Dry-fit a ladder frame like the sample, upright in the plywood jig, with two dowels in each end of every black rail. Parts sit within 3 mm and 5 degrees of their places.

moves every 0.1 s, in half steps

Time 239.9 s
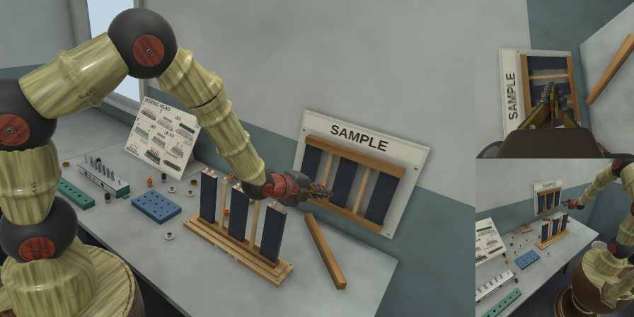C529 R576633447579536549472593476000e460525385

B501484500
hold
hold
hold
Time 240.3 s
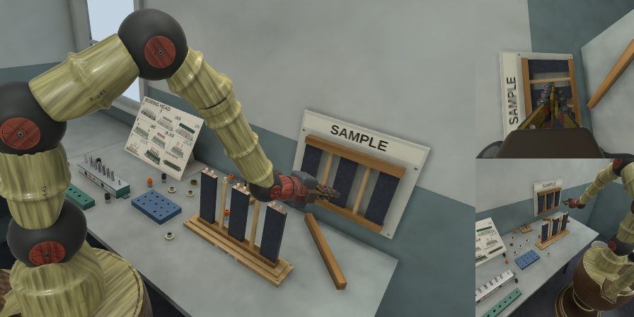C529 R578632446580536549473593476000e463525383

hold
hold
hold
hold
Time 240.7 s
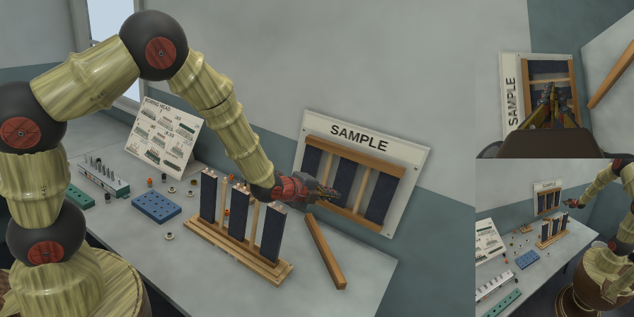C529 R579633445580536549473593476000e464526383

hold
hold
hold
R496480498483500498540
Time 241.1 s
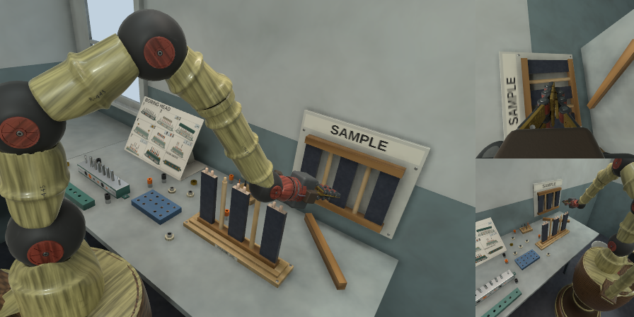C529 R579632445580536549473593476000e464525383

R494464499466496497540
R488456503449488500540
R480470504438478508540
R476482508438470510540
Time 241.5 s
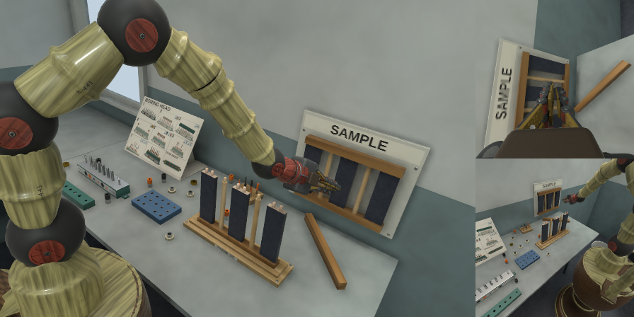C529 R577626446576551541476580445008e456519382

R471500510439464511538
R467516513446462510500
R467522513455464510500
R463530511458462509500
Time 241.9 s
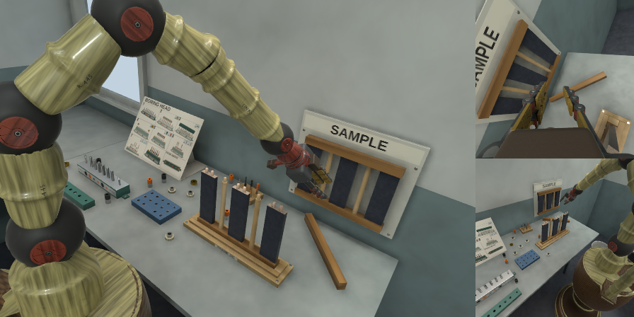C529 R571629449562570535490551415043e455516383

R460538514455456510500
R461548517455450511500
R470552517455446511500
R480548515456444512500e543532534
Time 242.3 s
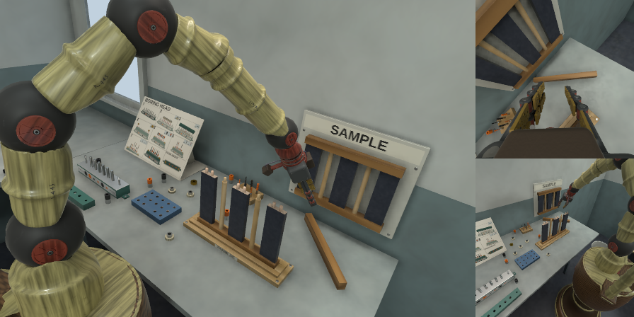C529 R564639452546585528519522404046e460518388

R490546511459444516500
R500542509461442517500
R512540508464440518500
R519540507467438517500
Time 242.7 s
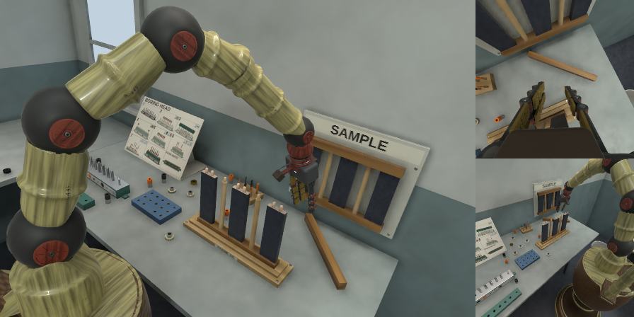C529 R564649454525595517556500417046e471526395

R526540506471438519500
R532538507473438520500
R537542511477436520500
R540548517484434519500
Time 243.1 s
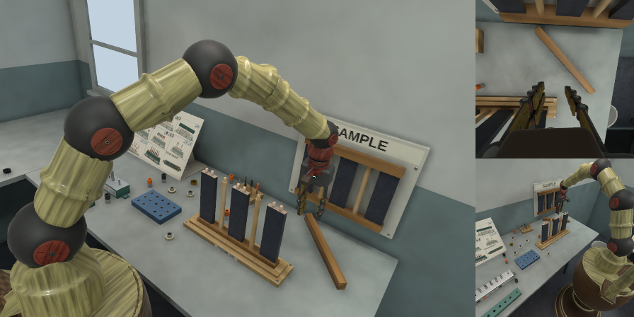C529 R571658456506600504587497451046e487540404

R545558526489434519500
R551566538491436514500
R553576550497442505500
R552580558504452497500
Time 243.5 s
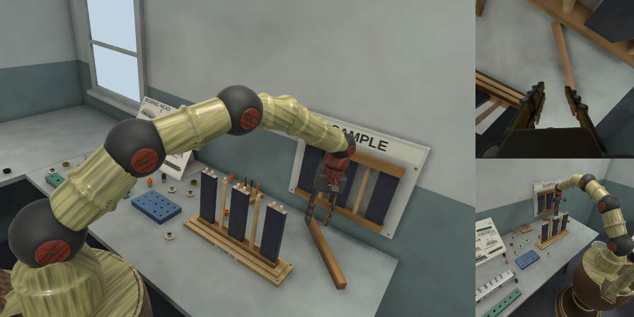C529 R582673464494600497600505494046e502564414

R542570551506466492500
R530556539507478490500
R516536521507490490500
R506522510
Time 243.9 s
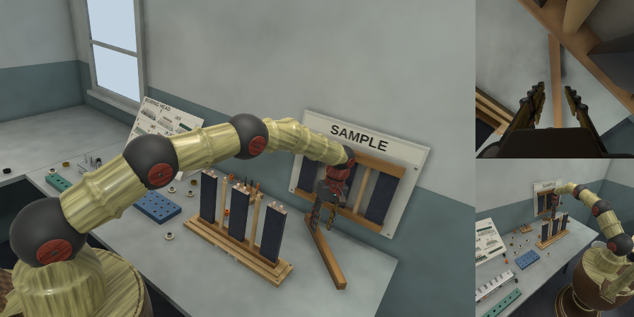C529 R589686472498600499599502513046e506579419

R501506503503500495500
hold
hold
hold
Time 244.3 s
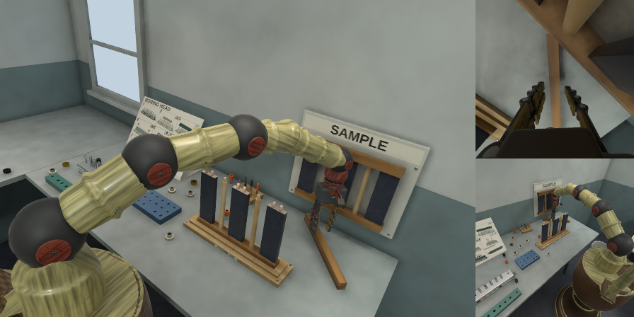C529 R589687473500600500599500513046e506579419

hold
hold
R498520499
R498544499502500501500
R498554499
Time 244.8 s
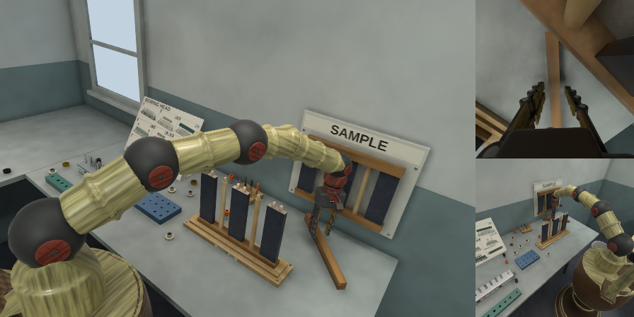C529 R589694473500600501599500513046e507582419

R498536499
R496516498
hold
hold
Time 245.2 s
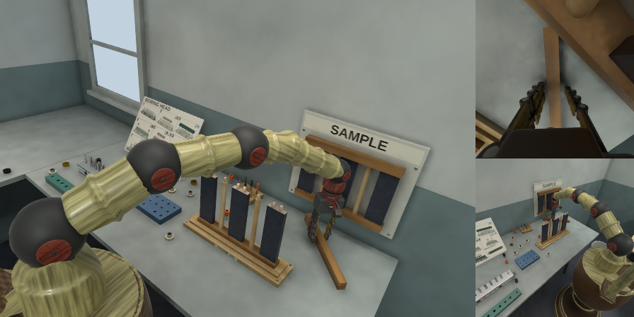C529 R589698473500600501599500513046e508586419

R496494498501500498460
R498496499501500498460
R496496498500500500460
hold
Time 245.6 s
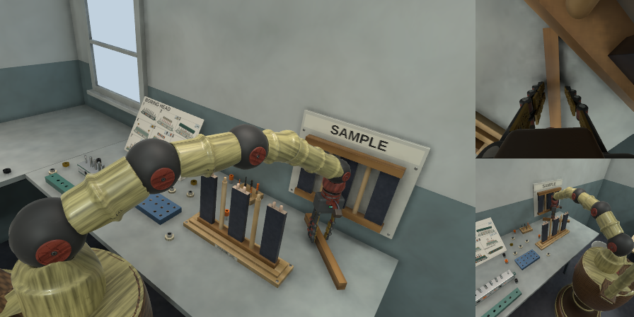C529 R589697473500600501599500513044e507585419

R496496498
R498494499500500500460
hold
hold
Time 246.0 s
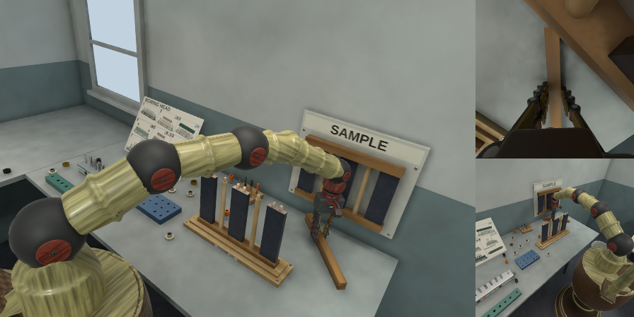C529 R590697473500600501599500513026e508586419

hold
R496496498
hold
hold
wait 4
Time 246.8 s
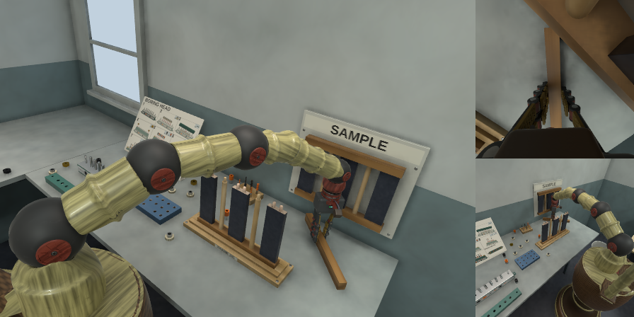C529 R589697473500600501599500513026e508586419

R486482482
R474466467
R463444453
R458428449
